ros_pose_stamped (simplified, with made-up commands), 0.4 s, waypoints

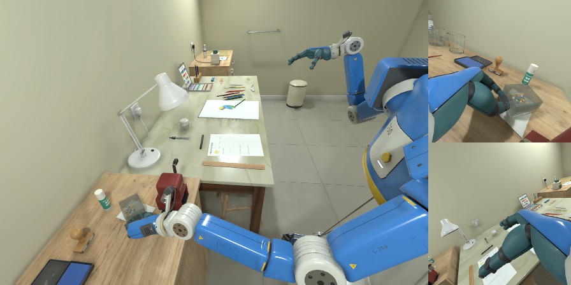R 405 -423 345, 53 74 -42, 83 -56 4, 96, tips 15 -12 123, 21 106 124, 4 106 125. L 804 362 31, 72 -43 -55, -51 -86 1, 8, tips 16 -31 124, 16 -62 125, 7 -45 63. Base. Camera 397 600 598, 34 -74 -58, -92 -39 -5
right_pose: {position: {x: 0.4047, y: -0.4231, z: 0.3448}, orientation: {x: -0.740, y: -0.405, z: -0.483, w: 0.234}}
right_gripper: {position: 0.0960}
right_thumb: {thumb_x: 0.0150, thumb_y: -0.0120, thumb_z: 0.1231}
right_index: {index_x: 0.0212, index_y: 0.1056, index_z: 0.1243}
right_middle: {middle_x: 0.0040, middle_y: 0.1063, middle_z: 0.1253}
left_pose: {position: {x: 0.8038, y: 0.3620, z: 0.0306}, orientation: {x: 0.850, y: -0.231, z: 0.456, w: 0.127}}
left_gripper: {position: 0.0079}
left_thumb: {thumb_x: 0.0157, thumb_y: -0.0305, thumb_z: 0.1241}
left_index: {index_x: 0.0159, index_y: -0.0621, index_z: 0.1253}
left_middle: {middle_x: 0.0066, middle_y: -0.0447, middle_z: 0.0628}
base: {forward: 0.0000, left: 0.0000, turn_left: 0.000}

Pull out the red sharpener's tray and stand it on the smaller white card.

right_pose: {position: {x: 0.4048, y: -0.4231, z: 0.3448}, orientation: {x: -0.740, y: -0.405, z: -0.483, w: 0.234}}
left_pose: {position: {x: 0.7976, y: 0.3670, z: 0.0362}, orientation: {x: 0.850, y: -0.231, z: 0.456, w: 0.127}}
left_gripper: {position: 0.0202}
left_thumb: {thumb_x: 0.0155, thumb_y: -0.0185, thumb_z: 0.1244}
left_index: {index_x: 0.0156, index_y: -0.0744, index_z: 0.1255}
left_middle: {middle_x: 0.0066, middle_y: -0.0444, middle_z: 0.0656}
base: {forward: 0.0000, left: -0.0001, turn_left: 0.000}
